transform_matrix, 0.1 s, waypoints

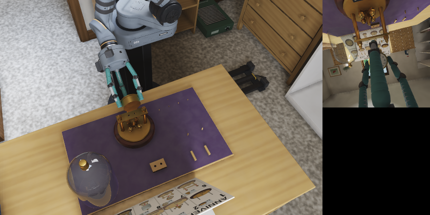R 475 -172 191, 91 -2 -41, -19 87 -46, 75. Base. Camera 1005 -293 975, -49 23 -84, 41 91 0
matrix: -0.370 -0.187 0.910 0.475 -0.500 0.866 -0.025 -0.172 -0.783 -0.464 -0.414 0.191; gripper: 0.075
base: 0.000 0.000 0.000

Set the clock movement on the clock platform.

matrix: -0.308 -0.147 0.940 0.476 -0.476 0.879 -0.018 -0.170 -0.824 -0.453 -0.341 0.168; gripper: 0.067
